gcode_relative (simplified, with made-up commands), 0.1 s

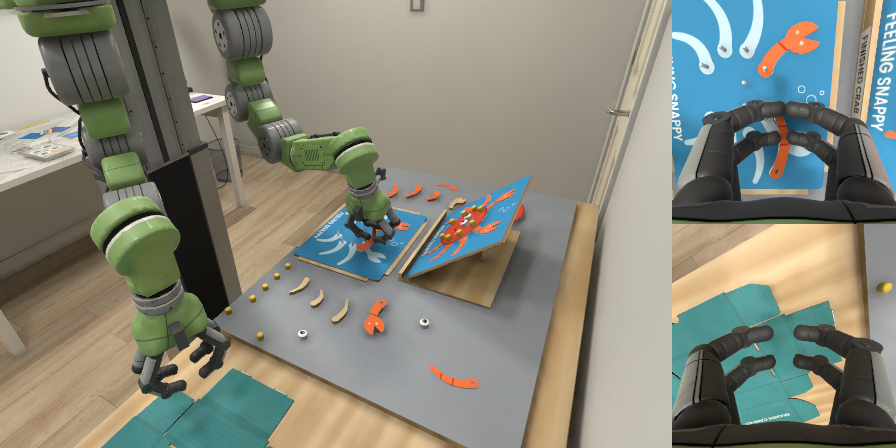R 419 -392 73, 0 0 -100, 36 93 0, 19, tips 18 -18 131, 18 18 131, -18 18 131, -18 -18 131. L 478 110 45, 1 33 -94, 100 0 1, 0, tips 18 7 130, 18 -5 130, -18 -11 130, -18 11 131. Base. Camera 845 -610 580, -47 71 -53, 85 52 -6

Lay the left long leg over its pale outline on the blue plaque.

T1 G91 G1 X0.0 Y0.0 Z0.0 A0.0 B0.0 C0.0 S18.9
T2 G91 G1 X-5.6 Y25.8 Z-0.2 A0.0 B0.0 C-1.1 S0.2
